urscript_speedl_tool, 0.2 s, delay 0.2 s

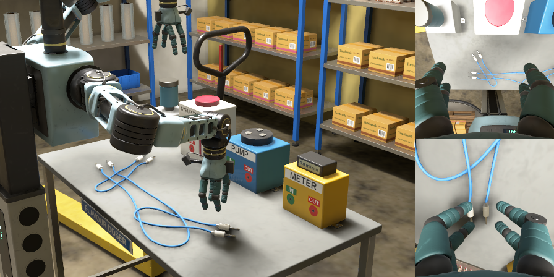R 14 684 1367, 0 100 0, 32 0 95, 34, tips 19 -26 131, 19 25 131, -19 25 131, -19 -25 131. L -132 359 1868, 0 100 0, 58 0 -81, 112, tips 19 66 131, 19 -66 131, -19 -66 131, -19 66 131. Base. Camera 1568, 0 34 94, 100 1 0

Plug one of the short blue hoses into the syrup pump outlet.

speedl(in_tool([0.001, 0.011, 0.108, -0.02, 0.02, 0.14]), a=5) # right
rq_move(211) # right
set_thumb([0.000, -0.001, 0.000]) # right
set_index([0.000, 0.003, 0.000]) # right
set_middle([0.000, 0.003, 0.000]) # right
set_ring([0.000, -0.002, 0.000]) # right
speedl(in_tool([0.000, 0.000, 0.000, 0.00, 0.00, 0.00]), a=5) # left
rq_move(0) # left
set_thumb([0.000, 0.000, 0.000]) # left
set_index([0.000, 0.000, 0.000]) # left
set_middle([0.000, 0.000, 0.000]) # left
set_ring([0.000, 0.000, 0.000]) # left
set_base([0.000, 0.000, 0.00])
